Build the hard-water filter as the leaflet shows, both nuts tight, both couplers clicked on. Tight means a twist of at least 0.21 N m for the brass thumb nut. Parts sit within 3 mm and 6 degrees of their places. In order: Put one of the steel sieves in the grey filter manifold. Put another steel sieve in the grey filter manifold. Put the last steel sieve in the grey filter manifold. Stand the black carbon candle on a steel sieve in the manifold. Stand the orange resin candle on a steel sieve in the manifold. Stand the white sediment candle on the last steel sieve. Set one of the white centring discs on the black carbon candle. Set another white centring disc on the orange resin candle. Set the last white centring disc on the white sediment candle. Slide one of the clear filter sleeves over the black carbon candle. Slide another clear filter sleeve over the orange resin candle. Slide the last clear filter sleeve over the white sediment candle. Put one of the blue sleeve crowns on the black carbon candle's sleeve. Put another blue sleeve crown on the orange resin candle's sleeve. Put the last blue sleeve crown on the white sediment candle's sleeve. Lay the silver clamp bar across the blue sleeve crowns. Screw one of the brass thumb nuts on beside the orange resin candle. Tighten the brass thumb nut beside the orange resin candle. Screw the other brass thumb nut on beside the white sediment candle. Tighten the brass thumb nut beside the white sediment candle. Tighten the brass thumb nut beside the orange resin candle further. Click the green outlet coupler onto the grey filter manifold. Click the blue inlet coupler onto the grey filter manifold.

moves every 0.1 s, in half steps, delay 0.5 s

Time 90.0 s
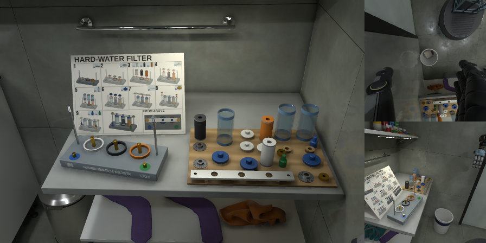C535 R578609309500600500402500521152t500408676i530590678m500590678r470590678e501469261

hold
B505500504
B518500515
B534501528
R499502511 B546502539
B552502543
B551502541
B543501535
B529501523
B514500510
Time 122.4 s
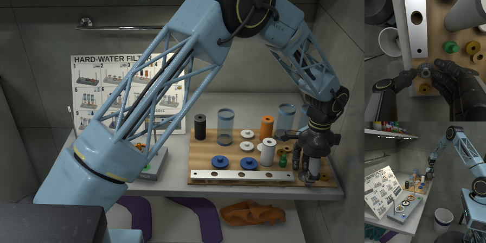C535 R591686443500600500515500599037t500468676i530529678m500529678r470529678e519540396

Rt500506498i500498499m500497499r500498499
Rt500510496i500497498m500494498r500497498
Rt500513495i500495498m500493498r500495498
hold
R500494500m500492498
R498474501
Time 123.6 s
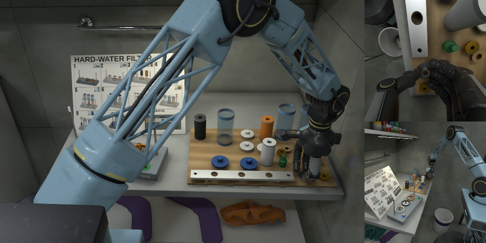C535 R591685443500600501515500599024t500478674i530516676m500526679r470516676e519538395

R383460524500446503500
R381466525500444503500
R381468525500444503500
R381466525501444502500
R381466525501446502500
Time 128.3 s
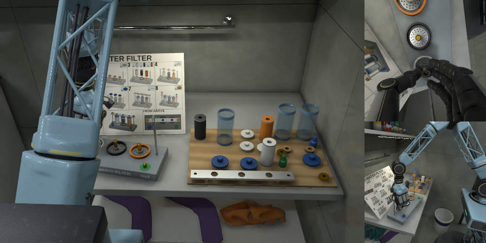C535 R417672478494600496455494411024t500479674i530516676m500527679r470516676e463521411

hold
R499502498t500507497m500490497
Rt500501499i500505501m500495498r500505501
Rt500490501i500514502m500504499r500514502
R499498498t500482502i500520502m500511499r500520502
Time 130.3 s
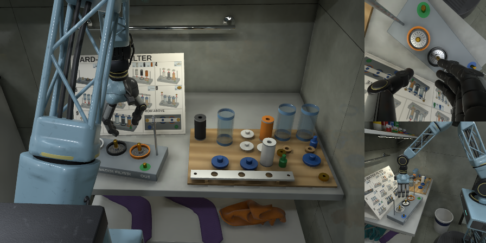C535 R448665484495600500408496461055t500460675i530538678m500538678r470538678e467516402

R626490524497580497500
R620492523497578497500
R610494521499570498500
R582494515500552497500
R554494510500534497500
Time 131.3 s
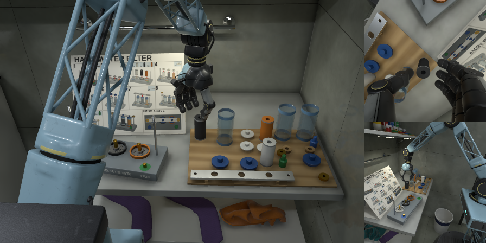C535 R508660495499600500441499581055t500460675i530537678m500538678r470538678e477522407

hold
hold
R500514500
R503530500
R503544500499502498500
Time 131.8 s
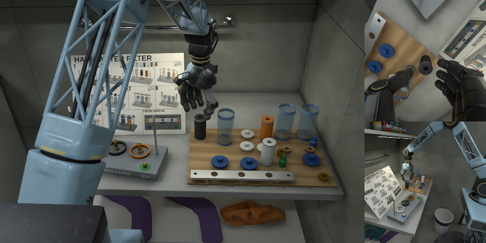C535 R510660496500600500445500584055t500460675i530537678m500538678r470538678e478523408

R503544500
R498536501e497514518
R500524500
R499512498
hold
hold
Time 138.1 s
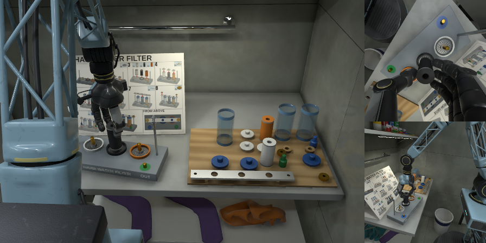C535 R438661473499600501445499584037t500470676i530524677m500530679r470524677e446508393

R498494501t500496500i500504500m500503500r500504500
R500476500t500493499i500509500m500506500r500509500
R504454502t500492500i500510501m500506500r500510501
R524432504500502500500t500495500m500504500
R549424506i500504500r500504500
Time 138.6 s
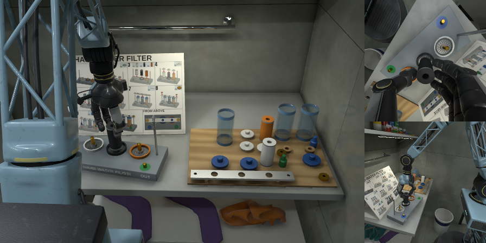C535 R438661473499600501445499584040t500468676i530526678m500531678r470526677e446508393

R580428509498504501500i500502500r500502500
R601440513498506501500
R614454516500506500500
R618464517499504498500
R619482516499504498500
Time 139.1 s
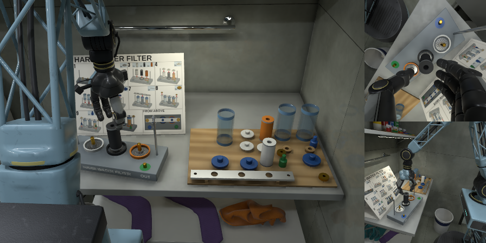C535 R441650473499600501446499584053t500461676i530536678m500537678r470536678e446505388

R620504518499506498500
R622518516500506500500
R620522518502506499500
R622522516502506499500
R622522516500506497500
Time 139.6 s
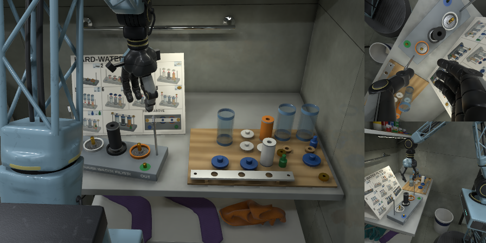C535 R467637477499600501449499586054t500460676i530537678m500538678r470537678e454503382

R622522516500506497500
R620522518502506499500
R622522516500506500500
R622524516500506500500
R622524516502506499500
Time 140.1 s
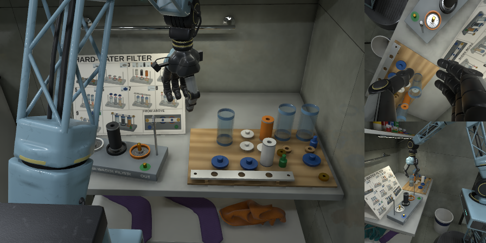C535 R499641482499600501454499589054t500460676i530537678m500538678r470537678e465508390

R619522516502506499500
R619524516500506497500
R616532516500506497500
R608540515
R595544512502504499500
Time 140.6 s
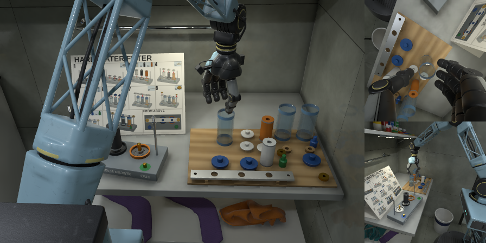C535 R531647486498600500459499591054t500460676i530537678m500538678r470537678e480518399

R570538510
R545526507502502499500
R520510502
R506504501
R500500500
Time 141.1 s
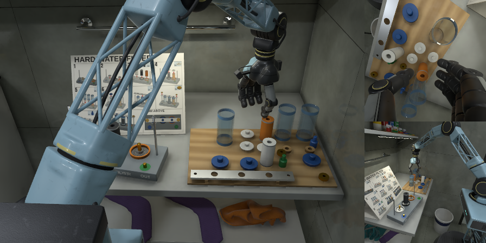C535 R561655490499600500463500593054t500460676i530537678m500538678r470537678e497532408

hold
hold
R498512501
R497528503500502497500
R498542501
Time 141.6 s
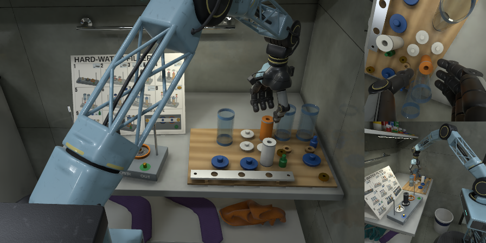C535 R569660491499600500464499593054t500460676i530537678m500538678r470537678e504540411

R497544500
R500536497
R500524500
R500510500
hold
hold
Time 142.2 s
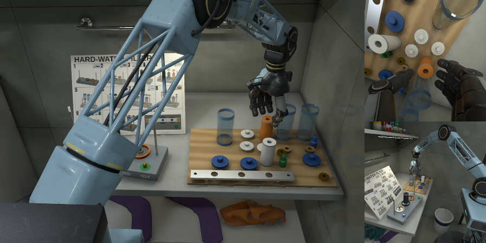C535 R569666492501600500465500594054t500460676i530537678m500538678r470537678e504542412

hold
Rt500504500i500496500m500496500r500496500
Rt500507500i500493500m500493500r500493500
Rt500510500i500495500m500490500r500495500
Rt500505500i500495500m500495500r500495500
Rt500505500i500495500m500495500r500495500
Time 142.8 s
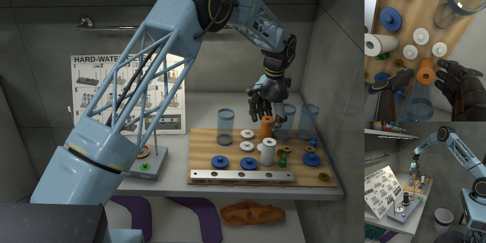C535 R569671492501600500465500594054t500460676i530537678m500538678r470537678e505544414

Rt500503499i500498499m500499499r500498499
Rt500507498i500497499m500496499r500497499
Rt500512496i500496499m500493498r500496499
R500488500i500496499
R500464500t500511497i500495499m500490498r500495499e486486496
R486436496m500488497
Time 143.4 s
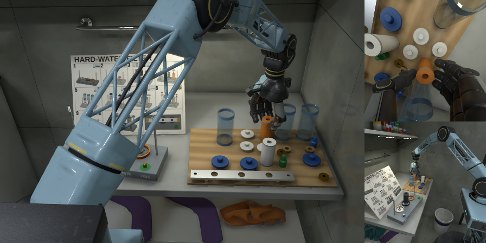C535 R569671492501600500465500594039t500468676i530530678m500530678r470530678e505544414

R461414488m500486497
R442404480t500508498
R433404475500502500500t500506498m500489497
R433416475t500506499m500489498
R438426478t500505500i500501501m500490498r500501501
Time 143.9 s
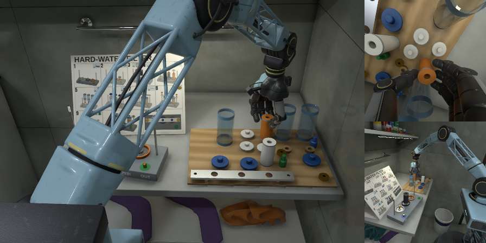C535 R569668492501600500465500594036t500473675i530524677m500532679r470524677e504543413

R435438478498502501500
R426448473t500504499m500491498
R408456467498502501500t500503499i500502500m500492498r500502500
R393464464498502501500t500502499
R385468460500504503500t500501499i500502500m500493498r500502500
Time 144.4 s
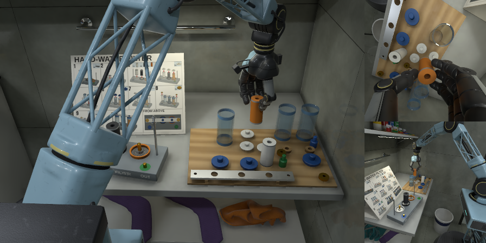C535 R555646487501600501466499594036t500473675i530522676m500532679r470522676e492526403

R382470460i500502501r500502501
R382470463t500503499i500501500m500492498r500501500
R379470469498502501500t500506498i500499500m500491498r500499500
R377470476498504501500t500508498i500497499m500491498r500497499
R376470485498504501500t500509498m500491498
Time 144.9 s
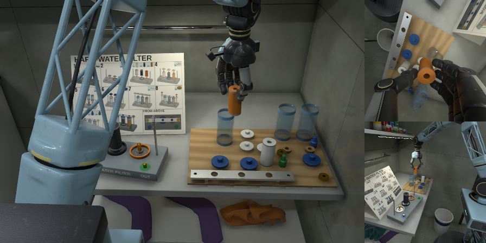C535 R534633479501600501467499594037t500471676i530525677m500532679r470524677e477512391

R374472492498504501500
R374474495501504502500t500507498m500490498
R374482495501504502500t500506499m500491498
R376494493t500504499i500501500m500492498r500501500
R392528495498502501500t500503499
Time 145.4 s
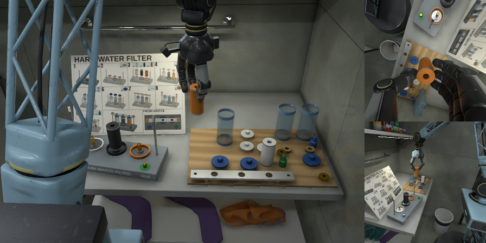C535 R503625470501600502470498595037t500470676i530525677m500530678r470525677e462501376

R425572497m500493498
R459600500500502503500t500503499i500501500r500501500
R480604501m500492498r500501501
R490590498t500505499m500491498
R493574498t500506498i500499500r500499500
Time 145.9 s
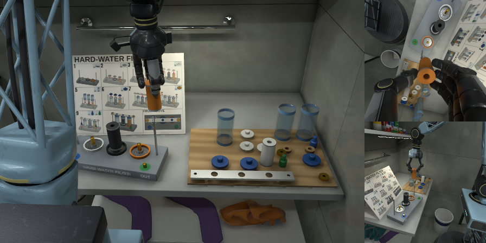C535 R471620468501600503473498596036t500471676i530523677m500531679r470523677e451497366

R497556500
R497538500
R499520498t500506499
R500508500
hold
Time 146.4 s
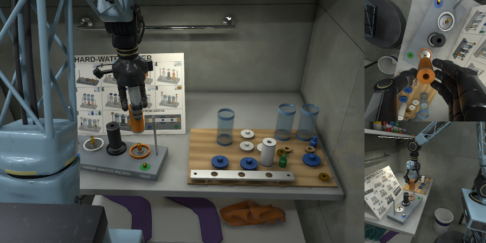C535 R459642468500600502474499597037t500470676i530525677m500531679r470525678e450501377

hold
Rt500504499i500501501m500493498r500501500
hold
Rt500503499
Ri500501500
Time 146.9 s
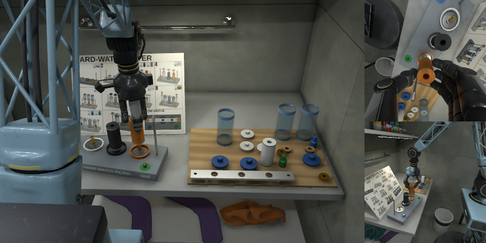C535 R458651467500600502474498597036t500471676i530524677m500531679r470524677e451503382

Rm500494499
R500502500m500493498
R500508500t500504499m500492498
R502512499498500501500t500505499i500499500
R502514499
R500516500
R499518498
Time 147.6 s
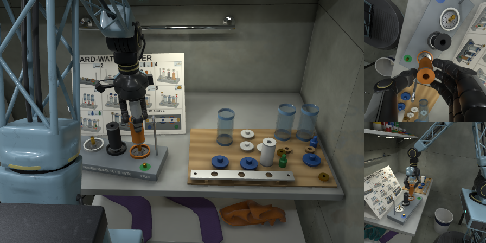C535 R458652468500600502474498597037t500470676i530525678m500531679r470525677e451503382

R499520498
R500524500
R500526500t500504499m500493499
R500522500i500501500
R500512500
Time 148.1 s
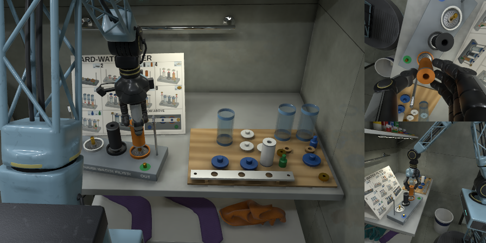C535 R458655468499600501474499597037t500470676i530525678m500530678r470525677e452504385

hold
Rt500503499m500494498
Rr500501500
hold
Rt500502499m500497499
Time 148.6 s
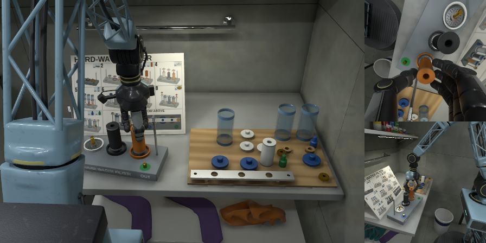C535 R458661468499600501474499597037t500470676i530525678m500531679r470525677e452506389

R500502500t500501500m500500501r500499500
Rt500499500i500501500m500501500r500499500
Rr500501500
R500498503t500499500i500502500m500501500r500502500
Rt500498500i500502500r500503500
R498486501t500494500i500506500m500505500r500506500
R500466500t500492500i500509500m500507499r500509500
R507438499i500509500m500506499r500509500
R519412498m500502500r500506501
R546410496
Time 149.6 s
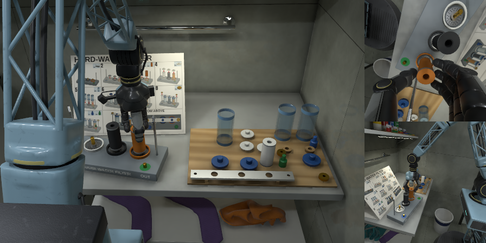C535 R458661468499600501474498597040t500469676i530527678m500532679r470526677e452506390

R577428494500502500500m500499500
R605464492
R619498493
R623522490497502500500
R625530491
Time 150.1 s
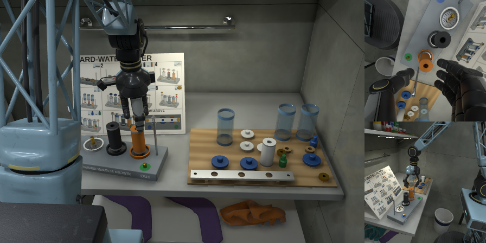C535 R461647468500600502474498597054t500461676i530537678m500538678r470537678e452502381

R623528490499502498500
R623528490
R622528491500502497500
R620530489
R620528489502502499500
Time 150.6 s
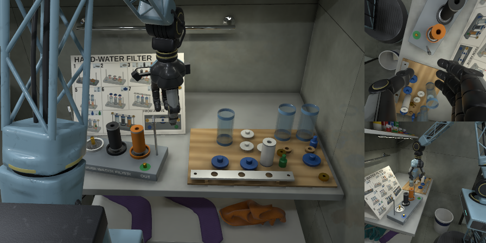C535 R488643466499600501476499597054t500461676i530537678m500538678r470537678e459502378

R622528491500502500500
R622528491499502498500
R622528491500502497500
R618528489500502497500
R610526490
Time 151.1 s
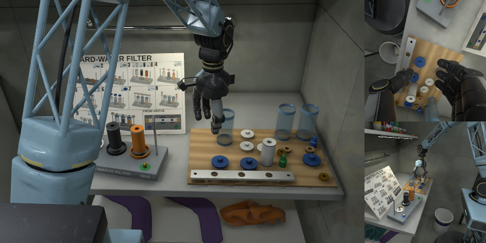C535 R520650463500600501477499597054t500461676i530537678m500538678r470537678e472507385

R592522492
R565514494502502499500
R536506496
R514502499
hold
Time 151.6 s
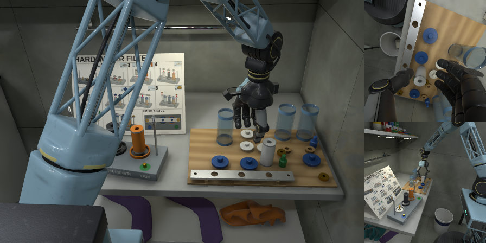C535 R552658461500600500478500598054t500461676i530537678m500538678r470537678e489517392

R500500500
hold
hold
R498514501
R498528501499498498500
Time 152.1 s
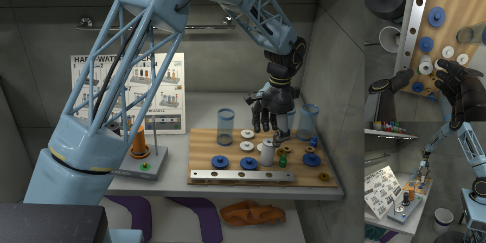C535 R564660460500600501479499598054t500461676i530537678m500538678r470537678e498522394

R498542501
R500542500
R499536498
R500524500
R500510500
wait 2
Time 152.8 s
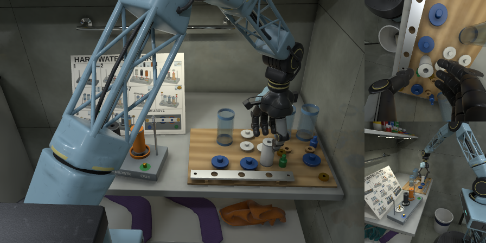C535 R564665460501600500479500598054t500461676i530537678m500538678r470537678e499524396

hold
Rt500504500i500497500m500496500r500496500
Rt500508500i500493500m500493500r500493500
Rt500506500i500490500m500494500r500495500
Rt500506500i500495500m500495500r500495500
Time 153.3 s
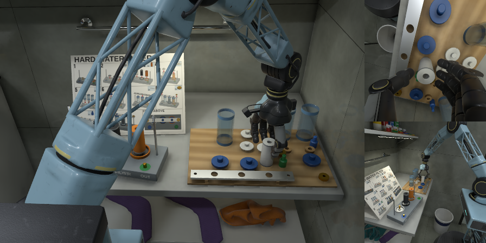C535 R564671460501600500479500598054t500461676i530537678m500538678r470537678e501527398

Rt500505500i500496500m500495500r500495500
Rt500503499i500499500m500498500r500498500
Rt500507498i500497499m500496499r500497499
Rt500511496i500496499m500494498r500496498
R500488500t500512497i500495499m500493498r500495499
R499468498t500511497i500495499m500490497r500495499
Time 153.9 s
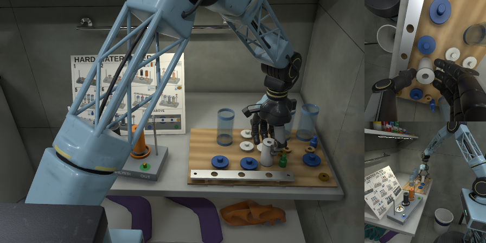C535 R564671460501600500479500598040t500468676i530529678m500531678r470530678e501527398

R480446501m500488497
R447432507t500508498m500486497
R416430512t500506499m500489498
R396436512t500505499m500490498
R391442512t500504499i500501501r500501501
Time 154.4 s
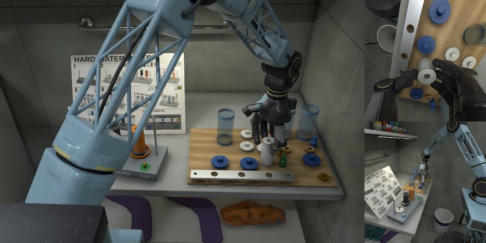C535 R564669460501600500479500598036t500473675i530524677m500532679r470525677e501526397

R389444513t500503499i500502501m500491498r500502501
R388444514
R388444514500500503500t500502499i500502500m500492498r500502500
R389444513
R389444513t500502500m500492498
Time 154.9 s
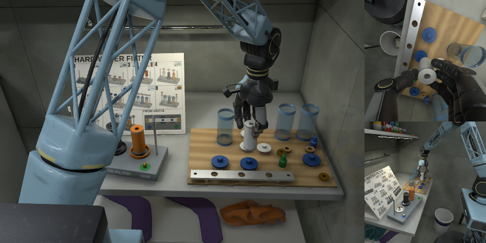C535 R546653462501600500479500598036t500473675i530522676m500532679r470522676e488516391

R389444513t500505499i500499500m500491498r500499500
R389444513t500508498i500498500m500490498r500498500
R389444513
R388444514501500502500
R385450514t500506499m500492498
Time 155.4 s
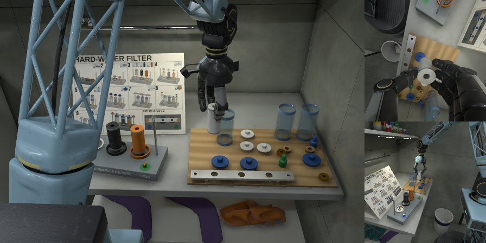C535 R517639465501600501479499598037t500471675i530525677m500531678r470525677e471506382

R385460514t500504499i500501500r500501500
R382480514t500503499m500493498
R381504515t500502500i500502501r500502501
R381524515m500494499
R381534515r500501500
